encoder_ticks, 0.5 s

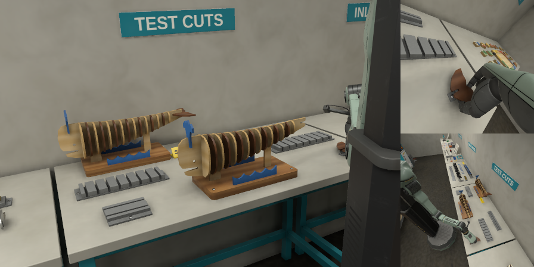R joints 18 13 93 -9 -70 15, 639 -192 825, 0 0 -100, 84 -54 0, 23, tips 20 32 148, 19 96 150, 8 52 80, -13 49 72. Torso joints 669. Base. Camera -574 341 1307, 95 2 -31, 1 -100 -5
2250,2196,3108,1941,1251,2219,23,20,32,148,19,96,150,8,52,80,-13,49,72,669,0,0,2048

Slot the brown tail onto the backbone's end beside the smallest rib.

2240,2191,3150,1937,1210,2223,8,21,52,142,22,71,146,8,53,76,-13,50,68,669,0,0,2048
